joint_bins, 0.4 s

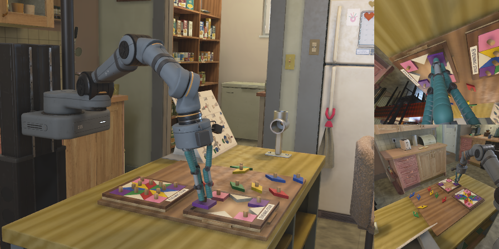R joints 4 21 57 63 -6 61 24, 710 -185 889, 19 8 -98, -93 -32 -21, 12. Torso joints 759. Base. Camera 1115 -1156 1256, -42 89 -17, 90 43 3

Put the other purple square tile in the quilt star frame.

128 128 130 127 128 127 128 1 128 128 128 128
